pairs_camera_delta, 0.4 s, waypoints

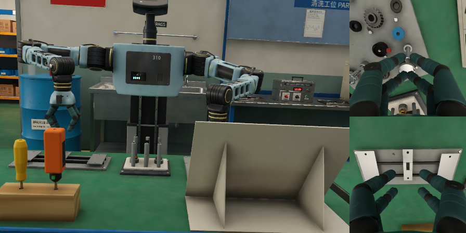R -410 37 1191, -5 98 20, 100 4 4, 39, tips 18 -28 131, 19 27 131, -19 27 131, -19 -27 131. L 133 145 1093, -5 98 20, -36 16 -92, 5, tips 18 11 131, 19 -11 131, -19 -6 130, -19 6 130. Base. Camera 415, 5 -98 -19

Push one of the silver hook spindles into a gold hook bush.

R: position x=+0 y=+0 z=+0 rotation rx=+0.0 ry=+0.0 rz=+0.1 grip=+1 thumb thumb_x=+0 thumb_y=+0 thumb_z=+0 index index_x=+0 index_y=+1 index_z=+0 middle middle_x=+0 middle_y=+1 middle_z=+0 ring ring_x=+0 ring_y=+0 ring_z=+0 | L: position x=-101 y=-103 z=+14 rotation rx=-0.2 ry=+0.8 rz=+0.1 grip=-5 thumb thumb_x=+0 thumb_y=-7 thumb_z=-3 index index_x=+0 index_y=+11 index_z=-5 middle middle_x=+0 middle_y=+7 middle_z=-3 ring ring_x=+0 ring_y=-7 ring_z=-4 | base forward=+0 left=+0 turn_left=+0.0
